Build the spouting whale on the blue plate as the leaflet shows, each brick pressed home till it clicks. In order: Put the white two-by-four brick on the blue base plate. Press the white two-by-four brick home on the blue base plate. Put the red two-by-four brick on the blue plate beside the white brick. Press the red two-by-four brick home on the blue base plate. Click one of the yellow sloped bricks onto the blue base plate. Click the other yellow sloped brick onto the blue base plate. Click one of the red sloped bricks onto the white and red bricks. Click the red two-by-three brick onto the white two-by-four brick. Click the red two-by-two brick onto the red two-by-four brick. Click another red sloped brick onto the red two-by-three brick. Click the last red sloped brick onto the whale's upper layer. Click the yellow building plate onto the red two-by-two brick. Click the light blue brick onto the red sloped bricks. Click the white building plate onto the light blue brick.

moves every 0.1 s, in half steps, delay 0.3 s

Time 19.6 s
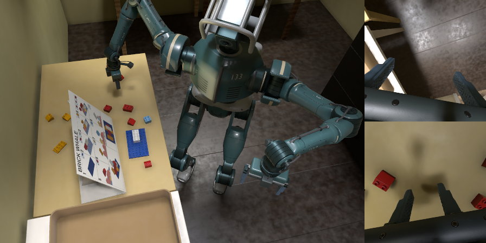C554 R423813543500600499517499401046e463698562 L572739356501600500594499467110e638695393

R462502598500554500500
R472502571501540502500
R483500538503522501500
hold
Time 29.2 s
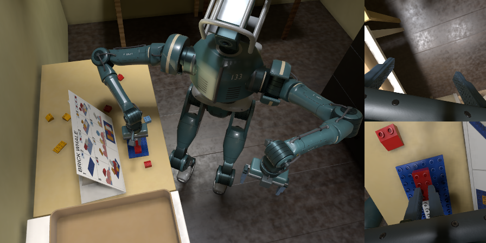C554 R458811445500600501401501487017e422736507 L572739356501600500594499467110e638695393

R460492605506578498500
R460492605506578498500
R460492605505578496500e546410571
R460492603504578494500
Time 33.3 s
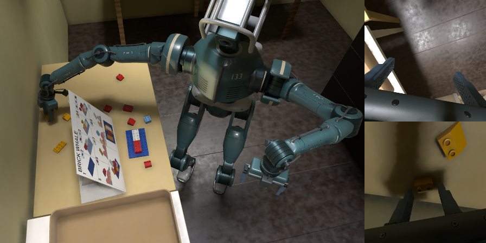C554 R343820485478596481565500424037e422738508 L572739356501600500594499467110e638694393

R500472500
R504446501500496500500
R530440507500482500500
R560450509500466500500
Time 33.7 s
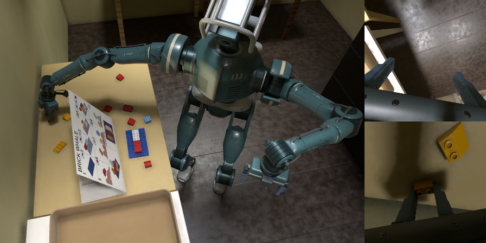C554 R342819485478596481565500424031e422736509 L572739356501600500594499467110e638694393

R591468513500450500500
R613486514499438498500e528422569
R627498517499430498500e532436563
R631500518499428498500e534446556
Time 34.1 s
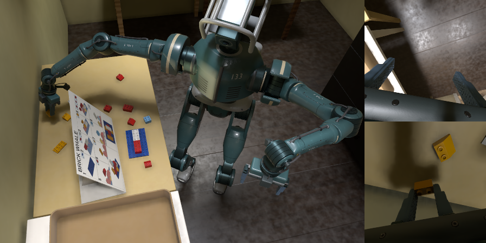C554 R354808487482596477580501440031e425719523 L572739356501600500594499467110e638694393

R632500520499426498500e537454553
R632502520499426498500
R632502522499426498500
R631502522499428498500
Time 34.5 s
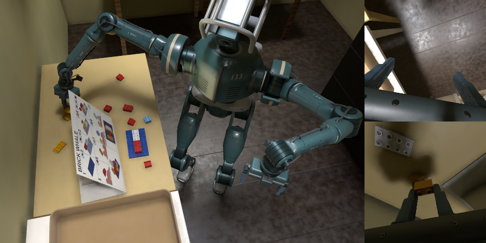C554 R381808490495596472599501487031e432707536 L572739356501600500594499467110e637695393

R629500523499428498500
R629500523499428498500e531476527
R629502519502426499500e526478521
R629502506500426500500
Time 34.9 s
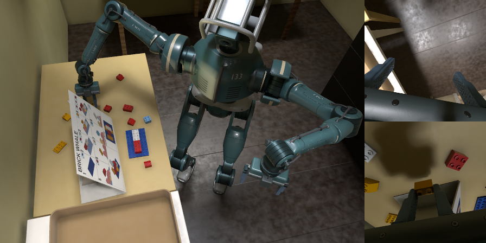C554 R408808495511596473593501538031e439700543 L572739356501600500594499467110e637695393

R621502483500426500500
R611500455501428497500
R595500427501432497500e456522458
R580500407500440500500e448550454
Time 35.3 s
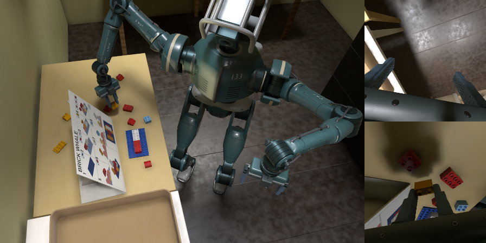C554 R435808496523596482560501580031e443695544 L572739356501600500594499467110e638695393

R568500396498444501500
R565500395500446500500
R563504395500448500500
R559512401498452501500
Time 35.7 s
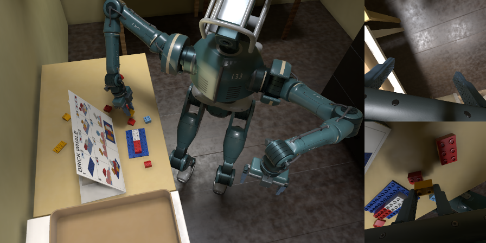C554 R453808478529596495518500598031e432704534 L572739356501600500594499467110e638695393

R542528426498464501500
R524544460500482500500
R510538486500494500500
R504518499
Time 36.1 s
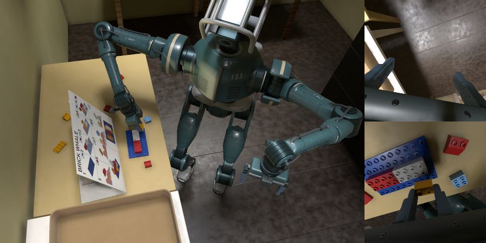C554 R465811459529596505483500599031e423726518 L572739356501600500594499467110e638695393

hold
hold
R493506498
R489512498
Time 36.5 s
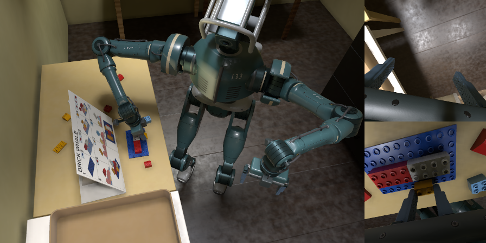C554 R466816457529596506480500598031e422730515 L572739356501600500594499467110e638695393

R490512497
R496510499
R499506498
hold
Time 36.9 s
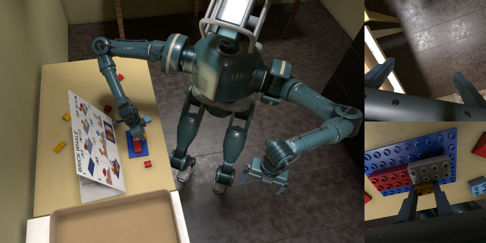C554 R465818456529596506481500598031e422731514 L572739356501600500594499467110e638695393

R500502500
R499502504
R499506503
R500512500
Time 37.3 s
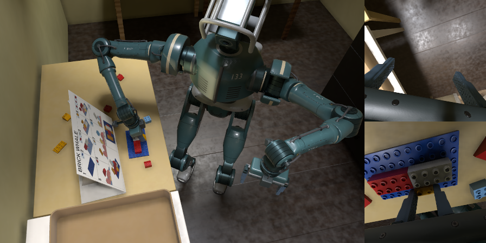C554 R465818456529596506481500598031e422731514 L572739356501600500594499467110e638695393

R502518499
R503522501
R503518501
hold
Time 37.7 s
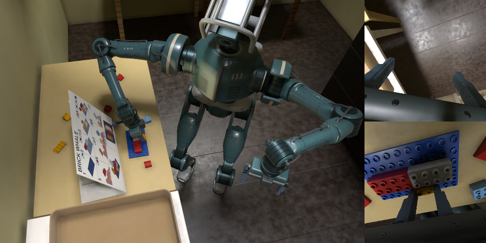C554 R465819456529596506481500598031e422732514 L572739356501600500594499467110e638694393

hold
R503510501
R503502501
R503500501
R502500499500502500515
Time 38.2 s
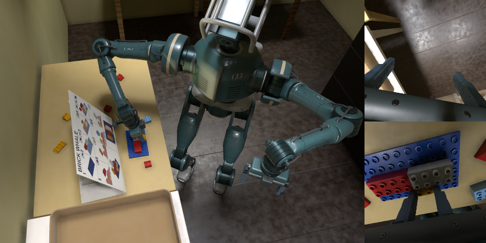C554 R465819456529596506481500598031e422732514 L572739356501600500594499467110e638695393

hold
hold
hold
R500494500
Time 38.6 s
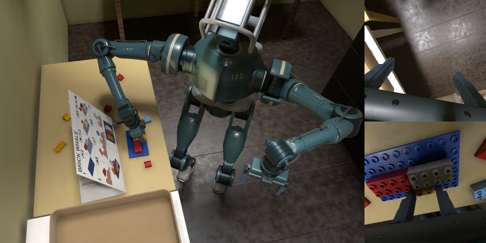C554 R465819456529596505481500598045e422732514 L572739356501600500594499467110e638695393

R499470503
R490446508
R465442533499506503500
R439456561499514504500
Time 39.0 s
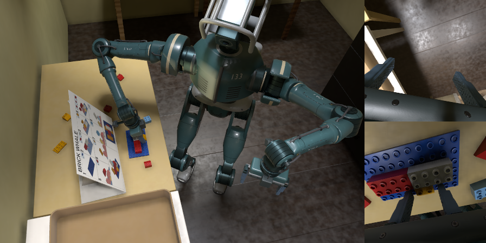C554 R465817457529596505481500598046e422730515 L572739356501600500594499467110e638695393

R420476581500520506500
R412494588501520508500e539416569
R409504591499520511500
R409506591499520511500
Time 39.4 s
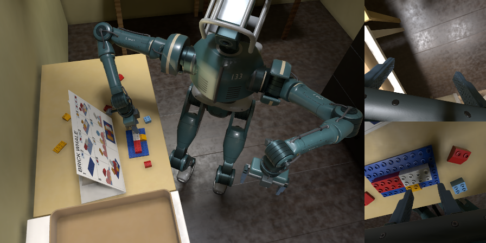C554 R451807470525597502492500600046e426713527 L572739356501600500594499467110e638695393

R409504593501520510500
R408504589501520508500
R408504589501520508500
R406504588503520509500e521490524
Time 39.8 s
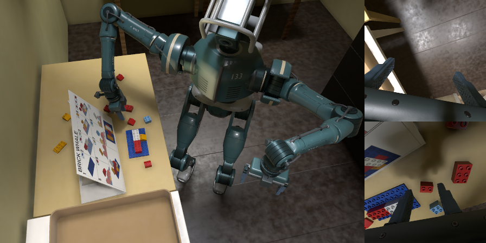C554 R434808486519598499505500600046e435700537 L572739356501600500594499467110e638694393

R399504575503522509500e510506518
R389504553503522509500e496522506
R383504517503522509500
R381504480503520509500
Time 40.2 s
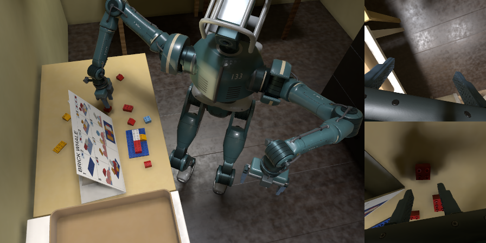C554 R411809506511599497523500597046e439697542 L572739356501600500594499467110e638694393

R386504451503518509500
R389504437503516508500
R394502431503516508500
R401504433503514508500
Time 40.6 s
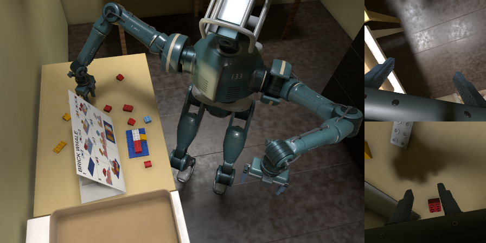C554 R389810503505600498535500594046e432706536 L572739356501600500594499467110e638694393

R422514447502510506500
R447522463503508503500
R473518482
hold
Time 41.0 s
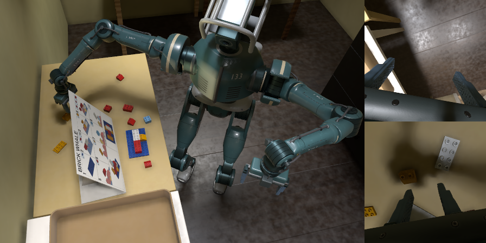C554 R368812489501600499544500590046e425720523 L572739356501600500594499467110e638694393

hold
hold
R499500498
hold
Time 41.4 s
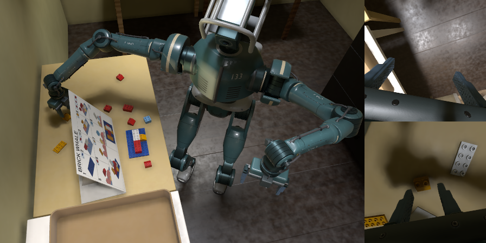C554 R365813488501600500545499589046e423724519 L572739356501600500594499467110e638694393

R499508496499500503500
R497524492499502503500
R499538490
R500540494
R500530500501500502460
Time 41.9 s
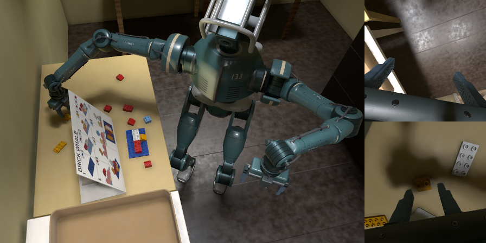C554 R365816487500600500546501589046e423725519 L572739356501600500594499467110e638694393

R500514500501500502460
R500504500500500500460
R500500500
hold
